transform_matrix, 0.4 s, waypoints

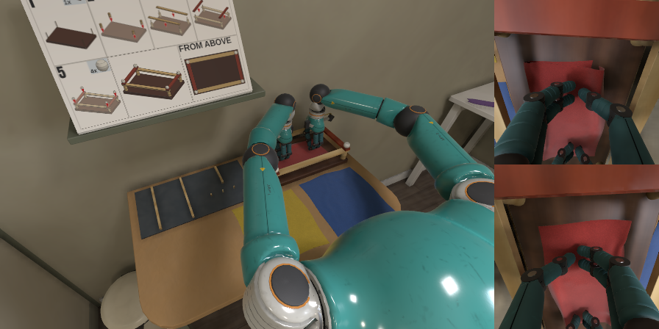R 640 -207 44, 0 -2 -100, -100 -5 0, 2, tips 0 -10 145, 12 9 146, -12 9 146. L 629 -59 46, 1 -1 -100, 100 5 1, 4, tips 0 11 146, 12 -10 147, -12 -10 147. Base. Camera -29 322 719, 68 -24 -69, -36 -93 -3
right matrix: 0.054 -0.999 -0.003 0.640 -0.998 -0.054 -0.015 -0.207 0.015 0.003 -1.000 0.044; gripper: 0.002; thumb: 0.000 -0.010 0.145; index: 0.012 0.009 0.146; middle: -0.012 0.009 0.146
left matrix: -0.051 0.999 0.009 0.629 0.999 0.051 -0.011 -0.059 -0.011 0.008 -1.000 0.046; gripper: 0.004; thumb: 0.000 0.011 0.146; index: 0.012 -0.010 0.147; middle: -0.012 -0.010 0.147
base: 0.000 0.000 0.000

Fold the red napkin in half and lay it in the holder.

right matrix: 0.054 -0.999 -0.002 0.640 -0.998 -0.054 -0.015 -0.207 0.015 0.002 -1.000 0.039; gripper: 0.003; thumb: 0.000 -0.011 0.145; middle: -0.012 0.009 0.147
left matrix: -0.051 0.999 0.009 0.629 0.999 0.051 -0.011 -0.059 -0.012 0.009 -1.000 0.041
